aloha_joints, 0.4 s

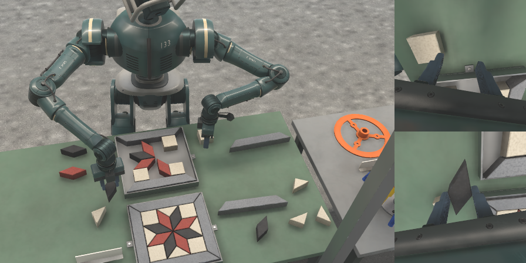R joints 93 31 -110 84 -86 72 36, 516 -155 107, 0 1 -100, -28 96 1, 40. L joints 51 66 -75 137 -115 87 148, 288 230 82, 0 -1 -100, 98 -19 0, 58. Torso joints 424. Base. Camera 1531 1 1584, -65 10 -76, 8 100 6
[0.898, 1.155, -1.308, 2.389, -2.011, 1.511, 2.591, 0.53, 1.618, 0.536, -1.915, 1.473, -1.493, 1.250, 0.628, 0.36, 0.424, 0.000, 0.000, 0.000]

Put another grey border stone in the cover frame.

[0.819, 1.535, -1.287, 2.358, -1.934, 1.262, 2.405, 0.53, 1.624, 0.442, -1.916, 1.640, -1.544, 1.231, 0.943, 0.26, 0.425, 0.000, 0.000, 0.000]
